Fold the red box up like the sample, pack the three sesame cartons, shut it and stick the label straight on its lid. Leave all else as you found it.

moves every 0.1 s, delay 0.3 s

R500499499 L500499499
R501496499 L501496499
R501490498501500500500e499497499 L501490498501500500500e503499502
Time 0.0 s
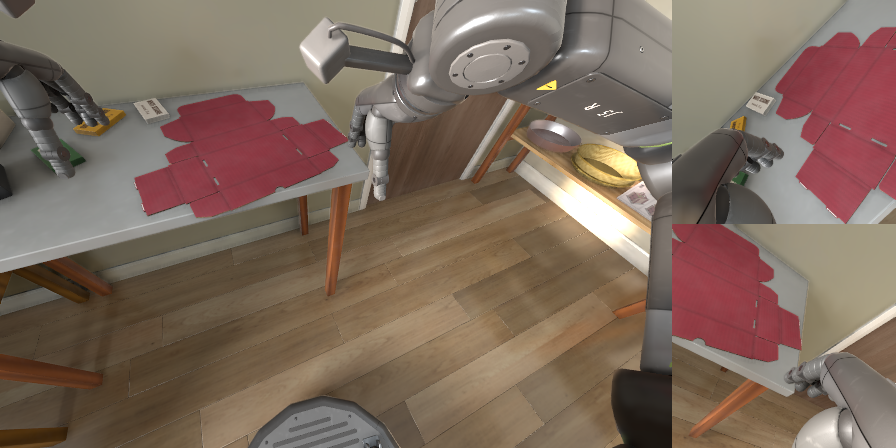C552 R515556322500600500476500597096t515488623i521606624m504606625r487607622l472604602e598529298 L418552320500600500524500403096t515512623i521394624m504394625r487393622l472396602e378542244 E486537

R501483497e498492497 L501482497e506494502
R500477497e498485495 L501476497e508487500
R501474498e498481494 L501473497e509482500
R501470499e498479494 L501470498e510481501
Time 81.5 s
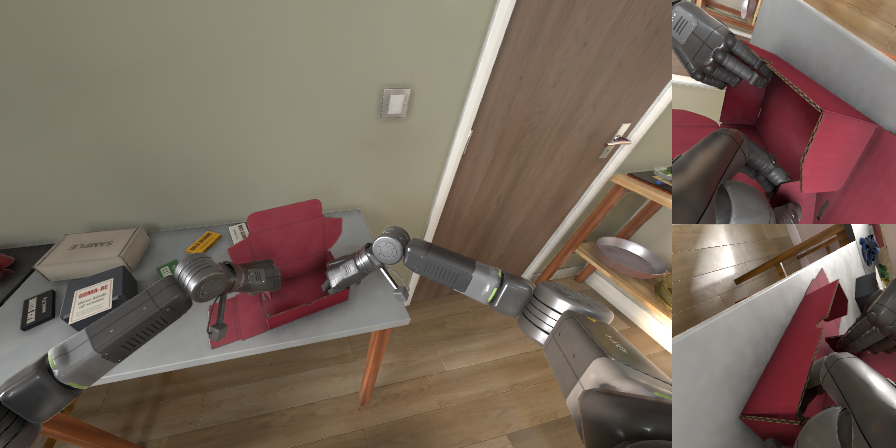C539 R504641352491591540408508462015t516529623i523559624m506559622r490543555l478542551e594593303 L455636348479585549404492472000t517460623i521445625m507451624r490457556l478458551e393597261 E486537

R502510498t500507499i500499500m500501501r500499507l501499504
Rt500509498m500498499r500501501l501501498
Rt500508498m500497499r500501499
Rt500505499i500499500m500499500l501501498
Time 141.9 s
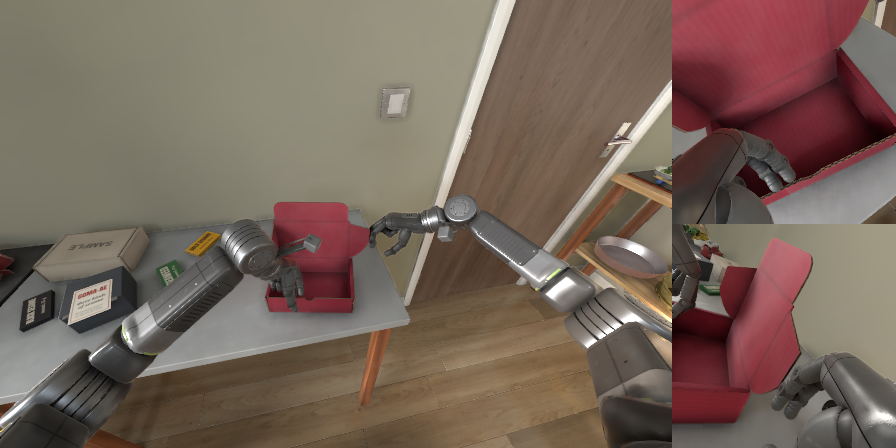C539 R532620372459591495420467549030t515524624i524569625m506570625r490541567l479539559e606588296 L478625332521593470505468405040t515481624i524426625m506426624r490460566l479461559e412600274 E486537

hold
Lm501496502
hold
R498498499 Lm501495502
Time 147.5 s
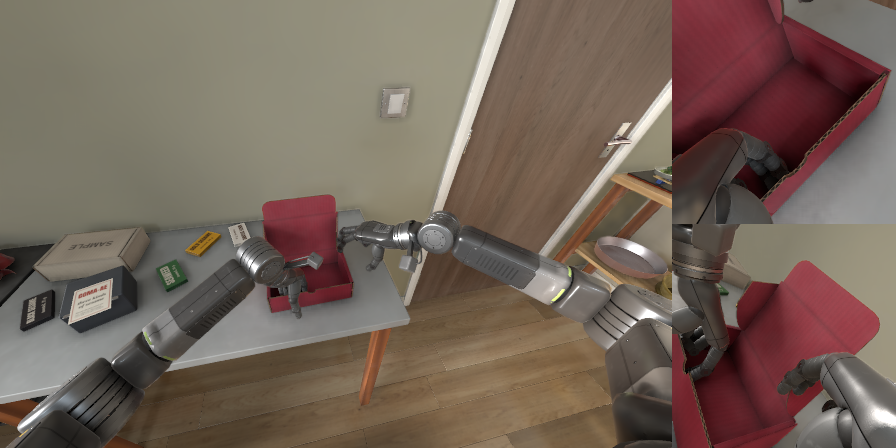C539 R515617358468594513420466549074t515504624i524589626m506598624r490541567l479539559e611583294 L479641338518593468494469405045t515487624i522425623m507427622r490460562l479461556e415604273 E486537

L499483495t500499500i497506504m499483500l500500502
R500498499 L498470496500495500500t500498500i495512505m499504504
L497460497500491500500i495515505m499516505r500500499l501500502
L498467499500492500500m499520504
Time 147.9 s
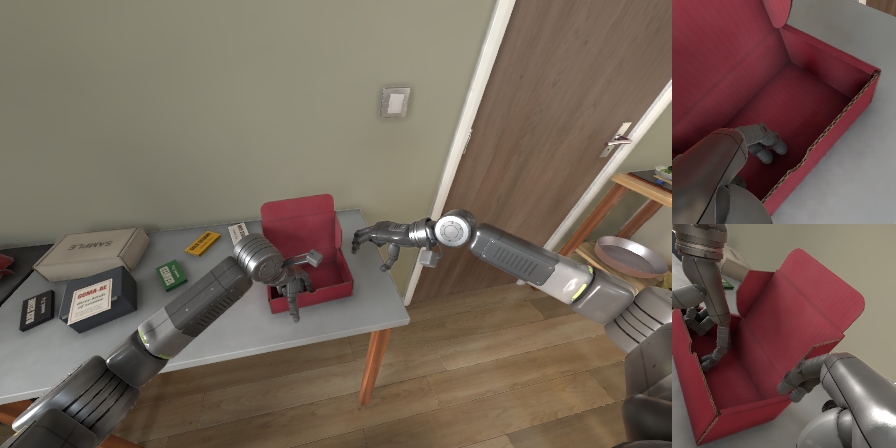C539 R523617357469595509418469549070t515504624i524589626m506590625r490541567l479539559e615581290 L478637336518593468494468405090t515497624i529394619m508391619r490459567l478461558e414603273 E486537

L499486499m500515502
hold
hold
Lm500501500
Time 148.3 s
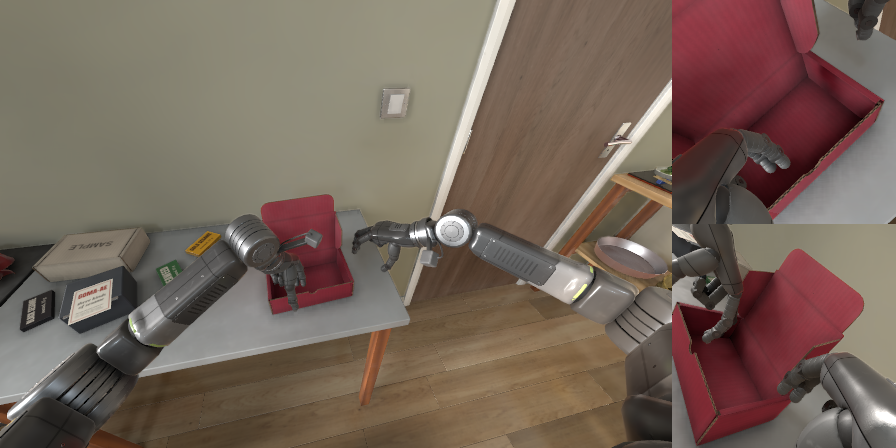C539 R523617357469595509418469549070t515504624i524589626m506590625r490541567l479539559e615581290 L478625336521593470503468405073t515496624i524410625m506406625r490459566l479461560e413599276 E486537

hold
hold
L499499497
L499498497
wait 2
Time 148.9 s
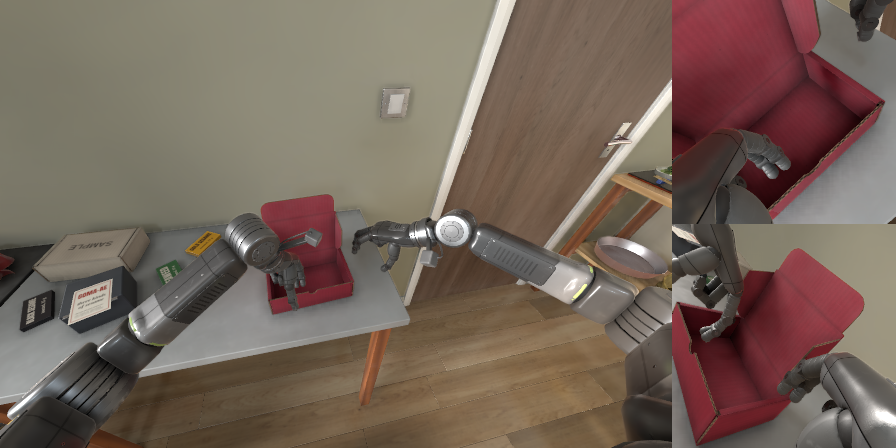C539 R523617357469595509418469549070t515504624i524589626m506590625r490541567l479539559e615581290 L478625336521593469503468405070t515496624i524410625m507411625r490460566l479461560e414599276 E486537

hold
L482488491502502502500
L464476484504504504500
L453471481506505505500
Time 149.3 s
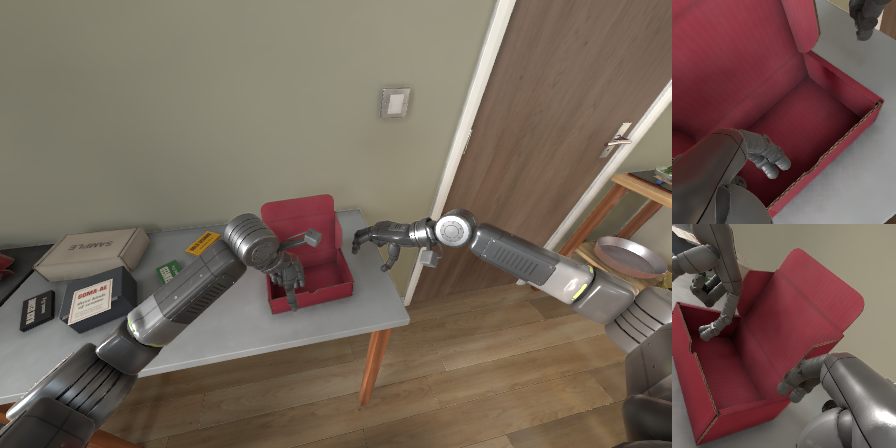C539 R523617357469595509418469549070t515504624i524589626m506590625r490541567l479539559e615581290 L478625335521593469503468405070t515496624i524410625m507411625r490460566l479461560e413599276 E486537

L452475481506506505500
L450480481505506506500
L449485483505507506500e461486472
L447492487506507507500
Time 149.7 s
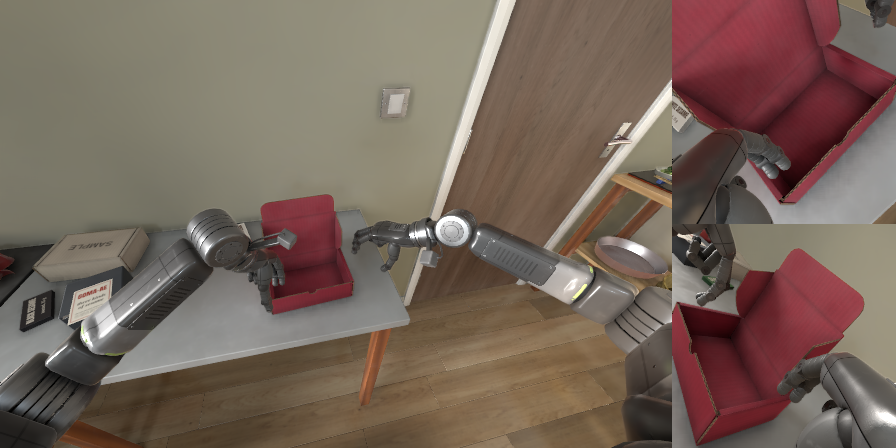C539 R523617357469595509418469549070t515504624i524589626m506590625r490541567l479539559e615581290 L464616330514596474500474403070t515496624i524410625m507411625r490460566l479461560e404596272 E486537

L446497492507508507500
L445500498508509508500
L446500504508508507500
L445501508507507507500
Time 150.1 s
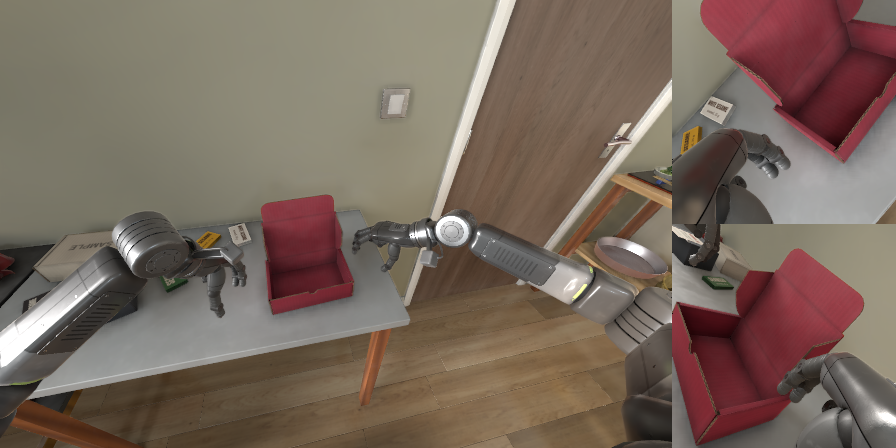C539 R523617358469595509418469549070t515504624i524589626m506590625r490541567l479539559e615581290 L442612324503598482492482402070t515496624i524410625m507411625r490460566l479461560e388591260 E486537

L445502509506506506500
L445503508505505505500
L445504508504504504500
L445504510504504504500
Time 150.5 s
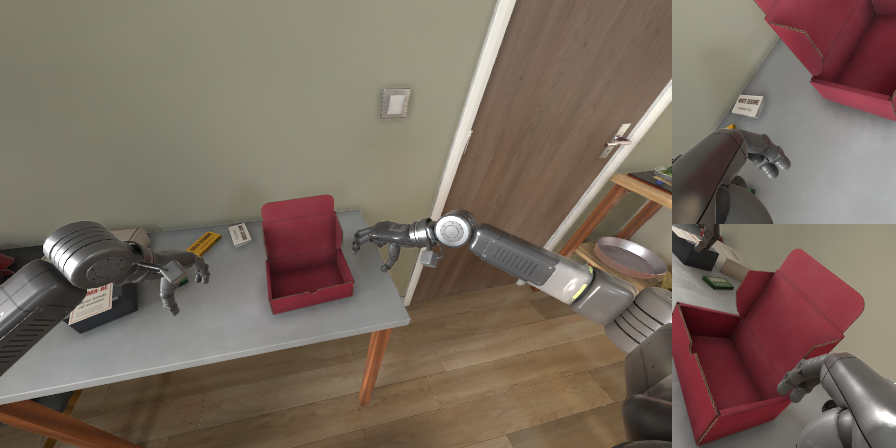C539 R523617358469595509418469549070t515504624i524589626m506590625r490541567l479539559e615581290 L419612327491599492482491402070t515496624i524410625m507411625r490460566l479461560e378587246 E486537

L447504511504504504500
L446505512504504504500
L447505513504504504500
L447506514504504504500
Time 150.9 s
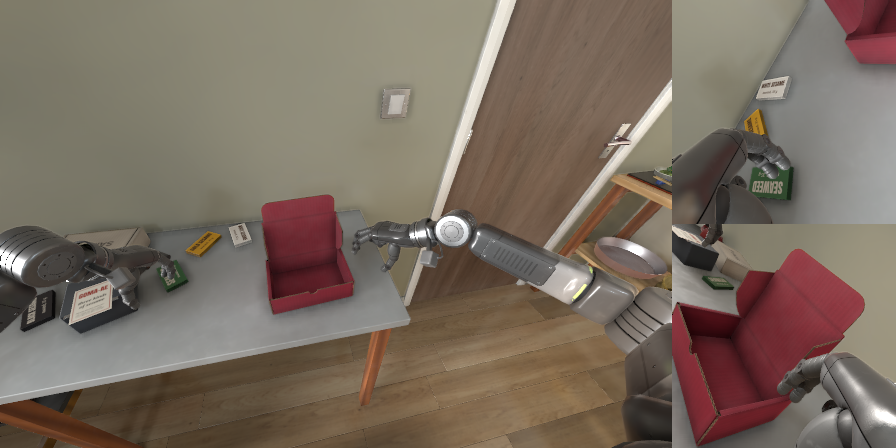C539 R523617358469595509418469549070t515504624i524589626m506590625r490541567l479539559e616581291 L397614331485599499477495403070t515496624i524410625m507411625r490460566l479461560e373584238 E486537

L451506514504504504500
L469504509
hold
L500498499501500501500
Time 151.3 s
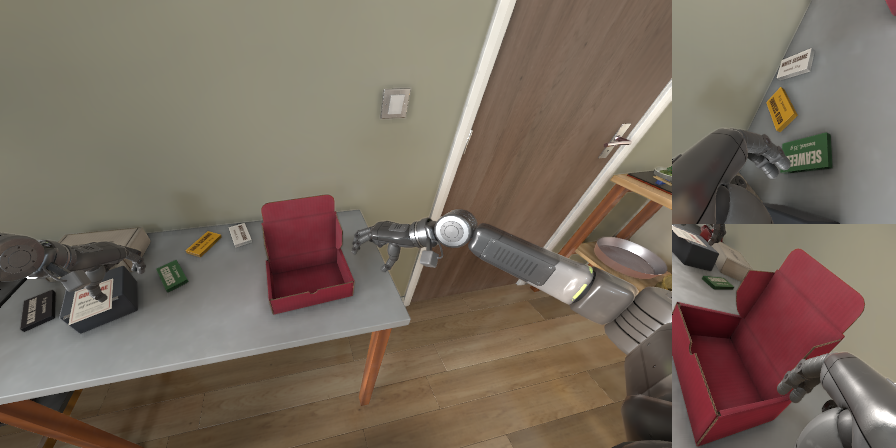C539 R523617358469595509418469549070t515504624i524589626m506590625r490541567l479539559e616581290 L374617337480598505471499404070t515496624i524410625m507411625r490460566l479461560e372582236 E486537

hold
hold
B500502497
B500506489
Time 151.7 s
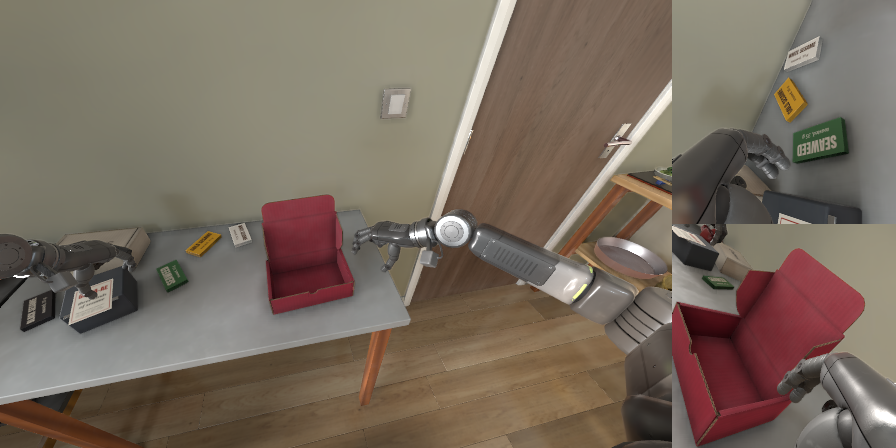C539 R523617358469595509418469549070t515504624i524589626m506590625r490541567l479539559e616581290 L369618338479597507470500405070t515496624i524410625m507411625r490460566l479461560e372583236 E486537

B500512477
L499500499 B500519465
L498500499 B500526453
B501532443
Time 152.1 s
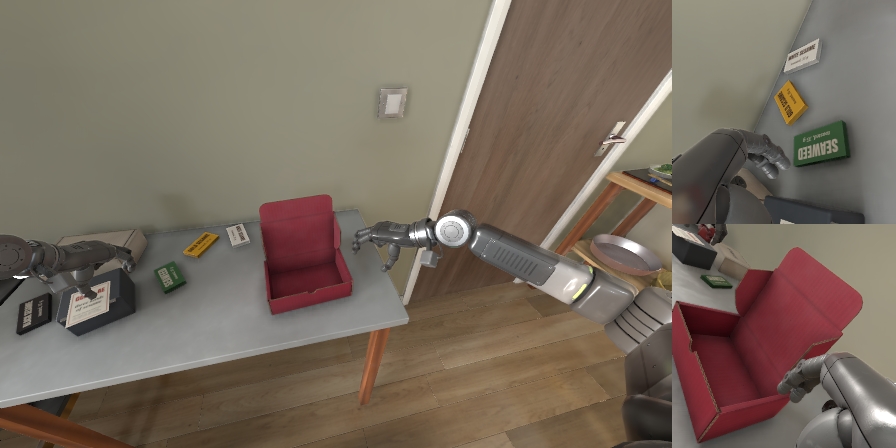C539 R523617358469595509418469549070t515504624i524589626m506590625r490541567l479539559e615581291 L369617338478597507470500405070t515496624i524410625m507411625r490460566l479461560e372583235 E486537

B501537435
B501540429
B502543423
B502544420
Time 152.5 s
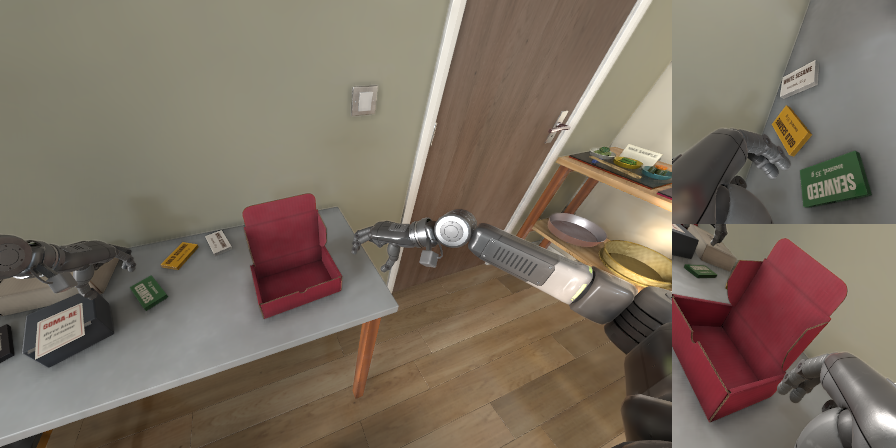C539 R523617358469595509418469549070t515504624i524589626m506590625r490541567l479539559e615581294 L369618338478597507470500405070t515496624i524410625m507411625r490460566l479461560e373583234 E486537

R500500500 B502545419
B502545419
B502542424
B502539428
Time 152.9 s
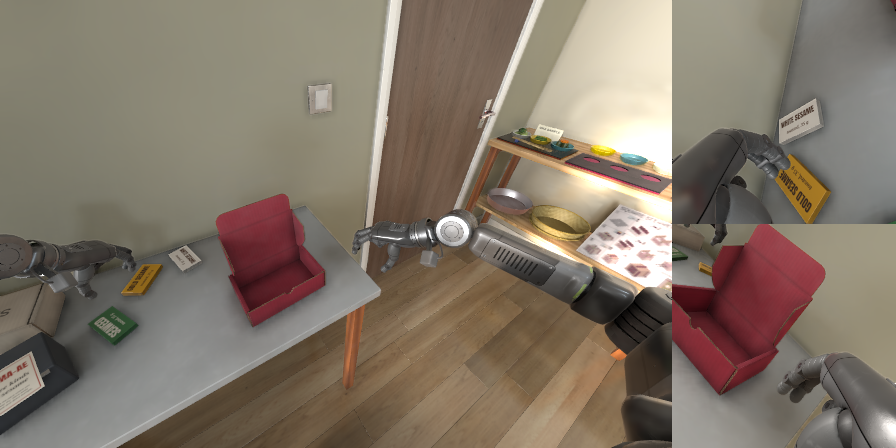C539 R523617358469595509418469549070t515504624i524589626m506590625r490541567l479539559e616581295 L369618338478597507470500405070t515496624i524410625m507411625r490460566l479461560e374583233 E486537

B502536435
B501532442
B500527452
B500520463
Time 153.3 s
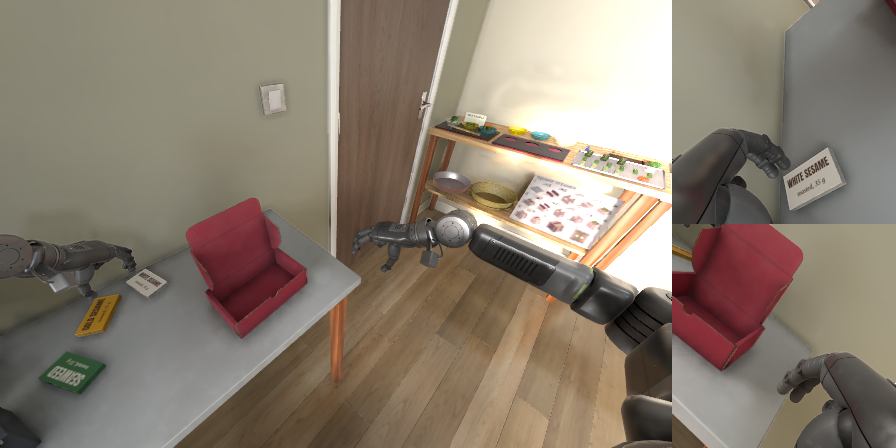C539 R524617358469595509418469549070t515504624i524589626m506589625r490541567l479539559e616581294 L369618338479597507470500405070t515496624i524410625m507411625r490460566l479461560e374583234 E486537

B500514475
B500507488
hold
hold
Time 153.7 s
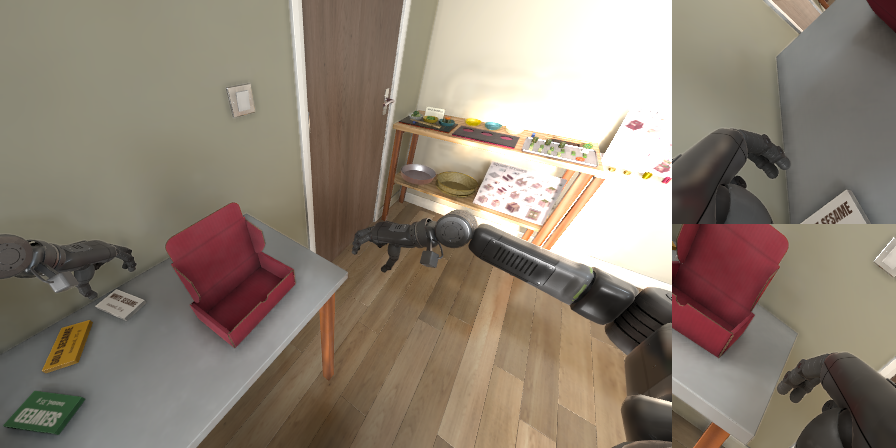C539 R524617358469595509418469549070t515504624i524589626m506589625r490541567l479539559e617581292 L369618338479597507470500405070t515496624i524410625m507411625r490460566l479461560e374583236 E486537

hold
hold
hold
L490509496
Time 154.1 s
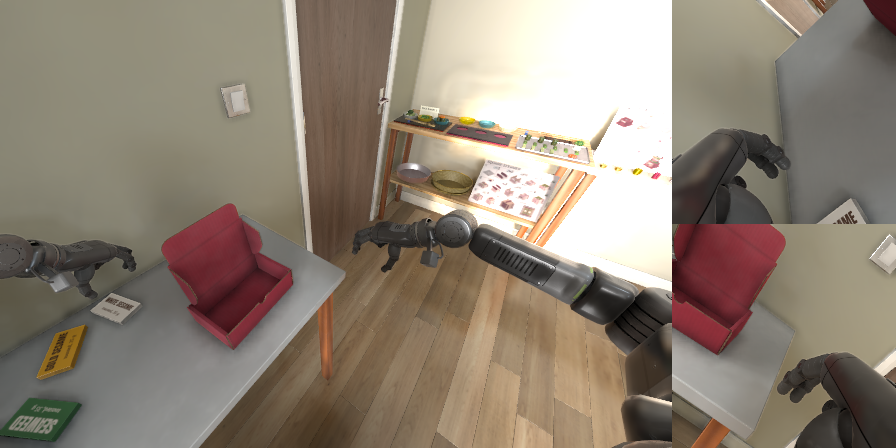C539 R523617358469595509418469549070t515504624i524589626m506589625r490541567l479539559e616581290 L369618338478597507470500405070t515496624i524410625m507411625r490460566l479461560e372583236 E486537

L480519494
L475524493
L476521493
L485514495
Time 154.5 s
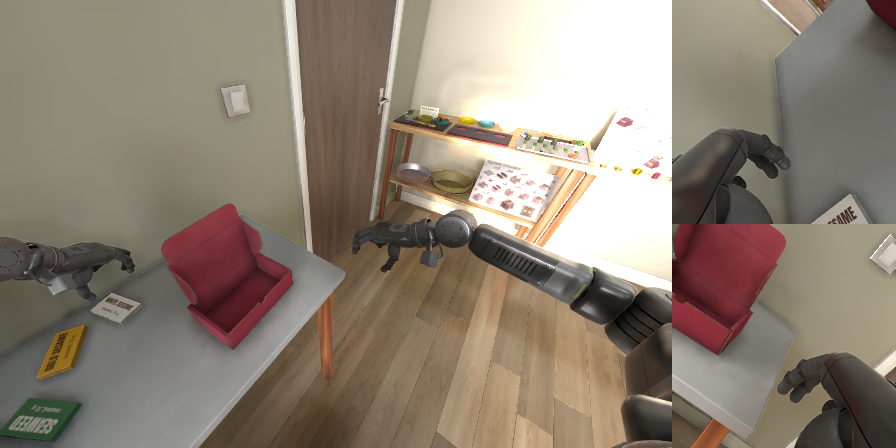C539 R523617358469595509418469549070t515504624i524589626m506589625r490541567l479539559e616581290 L366620338478597507470500405070t515496624i524410625m507411625r490460566l479461560e372583236 E486537

hold
hold
L501498499
hold
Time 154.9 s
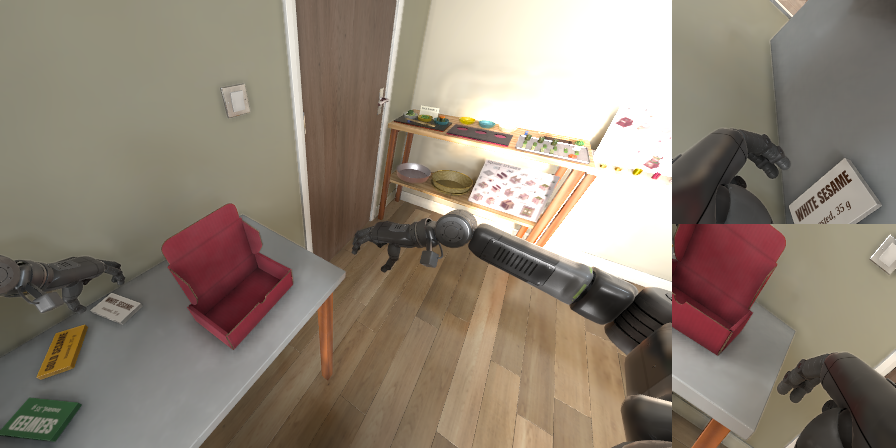C539 R523617358469595509418469549070t515504624i524589626m506589625r490541567l479539559e616581290 L359628336479597507470500405070t515496624i524410625m507411625r490460566l479461560e373585234 E486537

hold
hold
L501498500
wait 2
L501499499
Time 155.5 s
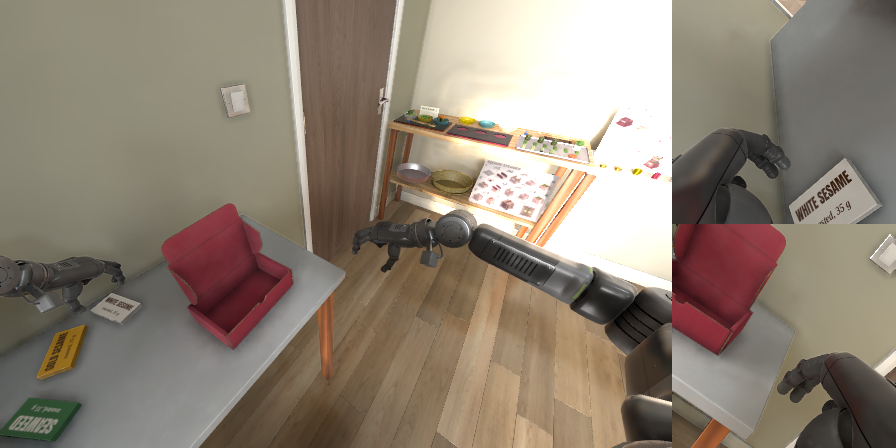C539 R523617358469595509418469549070t515504624i524589626m506589625r490541567l479539559e616581290 L359628336479597507470500405070t515496624i524410625m507411625r490460566l479461560e373585234 E486537

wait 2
L499518500t500501500m500499500
L499536500
L500541500
L500529500
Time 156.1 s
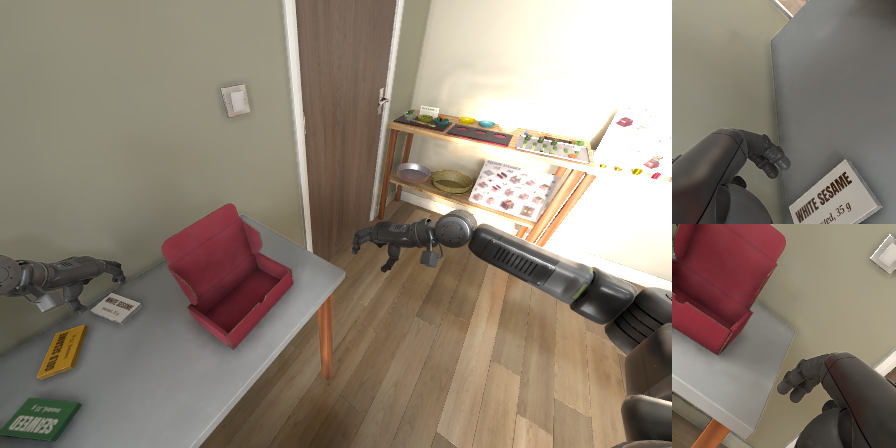C539 R523617358469595509418469549070t515504624i524589626m506589625r490541567l479539559e616581290 L359628336479597507470500405070t515496624i524410625m507411625r490460566l479461560e373585234 E486537

L500516500
L501505499
Li500499500
Li500499500
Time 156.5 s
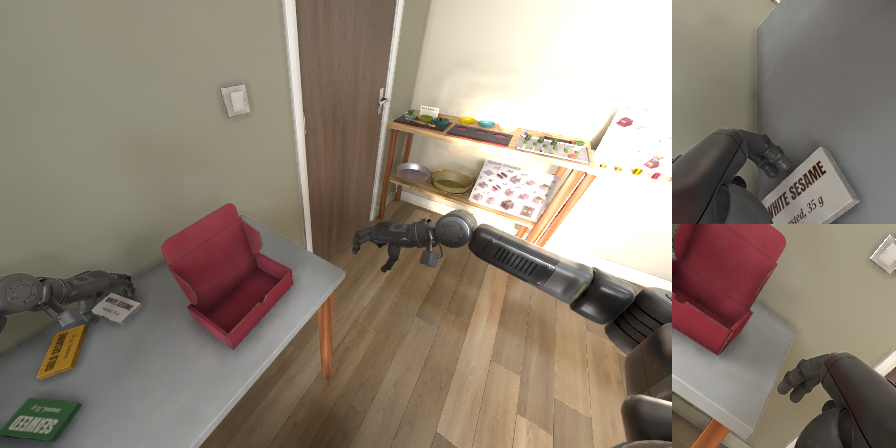C539 R523617358469595509418469549070t515504624i524589626m506589625r490541567l479539559e616581290 L358640336479597507470500405071t515496624i524410625m507410625r490460566l479461560e375590235 E486537

hold
Lt500493500i500506500m500506500
L500501499t500488500i500512500m500511500
Lt500487500i500513500m500512500
Lt500488500i501513500m500512500
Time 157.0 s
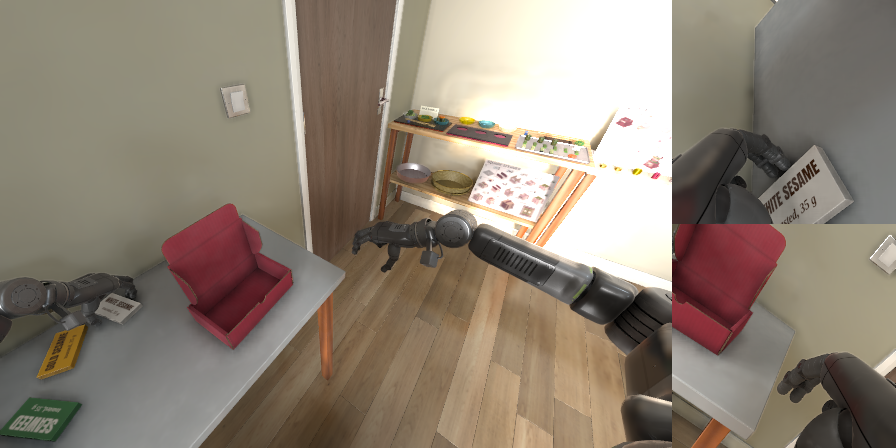C539 R523617358469595509418469549070t515504624i524589626m506589625r490541567l479539559e615581291 L358643336479597508470501405071t515497624i523411625m507410625r490460566l479461560e375591235 E486537

Lt500502500i501512500m500499500
Lt500499500i501500500m500501500
Lt500493499i500501500m499502499r500500498l500500499
Lt501486499i499502500m499505499r500500497l500500497
